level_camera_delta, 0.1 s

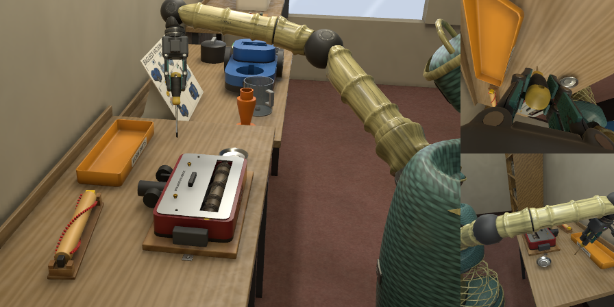R -159 598 1684, 4 88 -47, 100 0 9, 31. Camera 744, 1 44 90, 100 -2 0

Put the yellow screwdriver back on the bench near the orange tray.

R499534511483500498491
